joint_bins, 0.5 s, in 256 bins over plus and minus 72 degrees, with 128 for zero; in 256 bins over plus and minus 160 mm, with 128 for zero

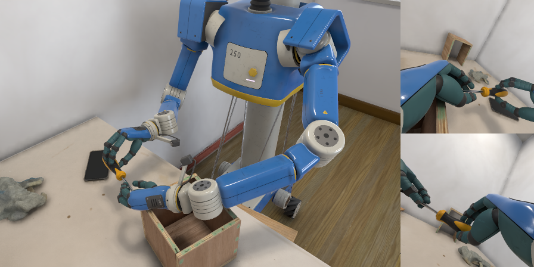R joints 12 17 -31 109 -56 -46 78, 635 -111 861, 85 2 -53, 52 -18 83, 23, tips 14 23 124, 23 60 125, 6 62 125. L joints 54 38 -55 65 137 -37 -4, 669 1 860, -28 -88 -38, -95 31 -2, 10, tips 15 -35 124, 23 -59 125, 7 -60 125. Torso joints 517. Base. Camera 1004 483 1443, -64 -49 -59, -61 79 0

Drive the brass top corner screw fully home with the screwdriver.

152 126 145 131 209 72 87 19 129 133 126 128 126 127 128 125 127 128 128 128 128 128 128 128 26 128 128 128 128 128 128 128 129 128 128 128 128 128
